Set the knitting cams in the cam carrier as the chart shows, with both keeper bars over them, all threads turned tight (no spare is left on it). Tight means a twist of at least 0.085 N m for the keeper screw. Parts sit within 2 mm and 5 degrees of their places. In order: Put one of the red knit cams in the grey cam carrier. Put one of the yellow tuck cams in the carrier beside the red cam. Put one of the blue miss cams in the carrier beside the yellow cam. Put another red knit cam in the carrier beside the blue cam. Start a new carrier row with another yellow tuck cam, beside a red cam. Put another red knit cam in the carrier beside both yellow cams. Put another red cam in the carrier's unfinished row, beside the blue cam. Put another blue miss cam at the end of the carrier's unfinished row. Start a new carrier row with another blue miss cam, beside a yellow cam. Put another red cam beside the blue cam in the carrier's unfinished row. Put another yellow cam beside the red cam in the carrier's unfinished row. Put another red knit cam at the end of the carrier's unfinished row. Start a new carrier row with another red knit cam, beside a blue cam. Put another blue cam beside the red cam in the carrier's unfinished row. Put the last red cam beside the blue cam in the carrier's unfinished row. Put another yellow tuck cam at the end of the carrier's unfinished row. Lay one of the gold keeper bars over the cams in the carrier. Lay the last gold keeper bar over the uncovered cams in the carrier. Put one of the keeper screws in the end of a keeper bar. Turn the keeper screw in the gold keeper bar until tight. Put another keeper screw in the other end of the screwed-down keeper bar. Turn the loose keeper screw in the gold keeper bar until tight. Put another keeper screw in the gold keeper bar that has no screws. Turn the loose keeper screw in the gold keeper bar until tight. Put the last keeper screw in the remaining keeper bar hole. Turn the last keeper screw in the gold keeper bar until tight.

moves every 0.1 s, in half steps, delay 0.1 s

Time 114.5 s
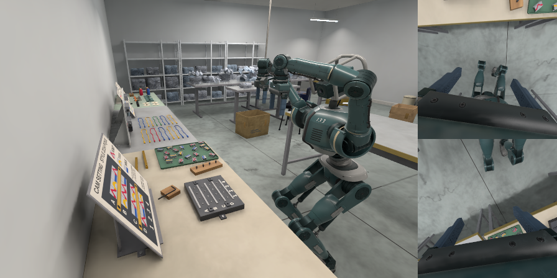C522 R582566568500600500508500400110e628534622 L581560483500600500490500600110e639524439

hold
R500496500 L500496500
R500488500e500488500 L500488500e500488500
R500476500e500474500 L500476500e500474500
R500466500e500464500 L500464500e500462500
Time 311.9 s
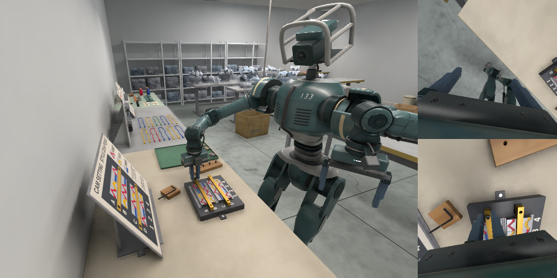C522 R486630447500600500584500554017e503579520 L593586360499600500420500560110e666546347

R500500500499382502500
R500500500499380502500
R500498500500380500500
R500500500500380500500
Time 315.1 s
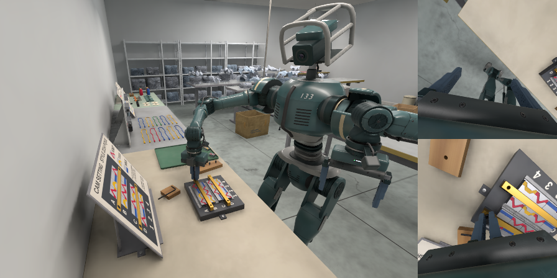C522 R486629448500600500592500461009e498563520 L593586360499600500420500560110e666546347

R500500500500580500500
R500500500500606500500e500500500
R500500500501616498500
R500500500501618498500
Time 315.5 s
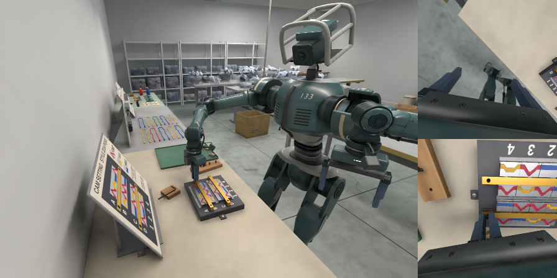C522 R485629448500600500549501413009e498563521 L593586360499600500420500560110e666546347

R500500500500620500500
R501500498500620500500
R501500498498618499500
R501500498498618499500
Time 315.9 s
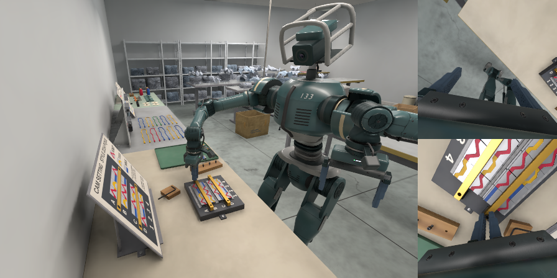C522 R485629448500600501463501407009e499565521 L593586360499600500420500560110e666546347

R501500498498620499500
R501500498500620500500
R499500497501618498500
R499500497499618497500
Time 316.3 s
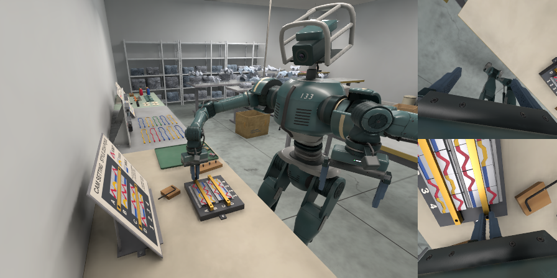C522 R486629448500600501404500471009e499568521 L593586360499600500420500560110e666546347

R499500497498620499500
R499500497499620502500
R499500497500620500500
R497500497500620500500
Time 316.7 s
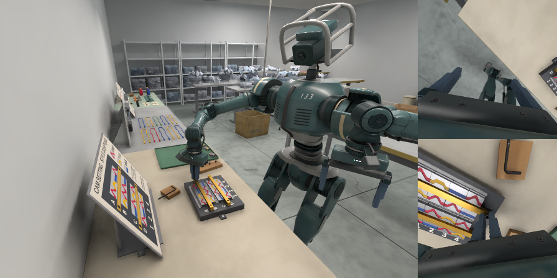C522 R486629448500600500418500557009e500570521 L593586360499600500420500560110e666546347

R497500497500620500500
R496500499500618500500
R496500499500618500500
R496500499500620500500
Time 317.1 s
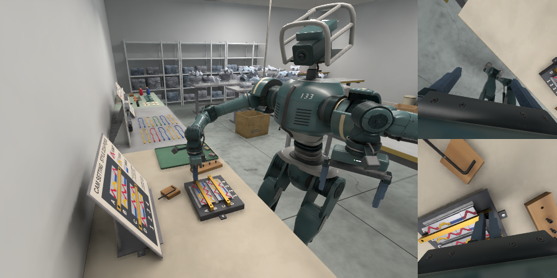C522 R486629448500600500493500600009e501574521 L593586360499600500420499560110e666546347

R496500499500620500500
R496500499500620500500
R496500499500620500500
R496500501500614500500
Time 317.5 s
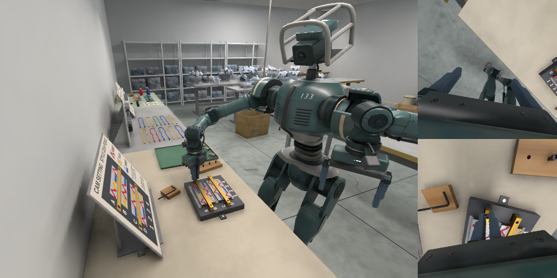C522 R486630447500600500574500568009e503577521 L593586360499600500420499560110e666546347

R497500501500592500500e503506499
R497500501500560500510
R497500501502510501508
R498500499502464501500
